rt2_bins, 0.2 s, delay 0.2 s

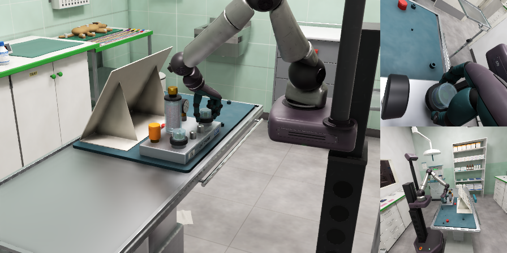R 384 51 83, 2 0 -100, -56 -83 -1, 49, tips 13 13 124, 23 78 125, 6 77 125, -10 43 56, -22 42 51. Base. Camera -77 1448 635, 32 -87 -37, -94 -35 0

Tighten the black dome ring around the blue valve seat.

0 128 128 129 127 129 82 163 128 128 128 128 128 128 128 127 128 128 128 128 128 128 128 128 128 128
